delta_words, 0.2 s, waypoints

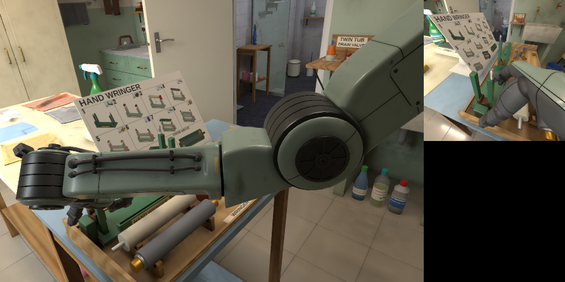R -262 393 498, -43 85 32, 61 2 79, 102, tips 20 -6 149, 30 114 152, 8 116 150, -13 48 80. Base. Camera 1282, -2 45 89, 100 4 0

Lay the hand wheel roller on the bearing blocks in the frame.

R right 15 near 2 tipnear 2 ccw 6 tipright 2 close 15t499510500i501497497m500490500r500500500 B500500500
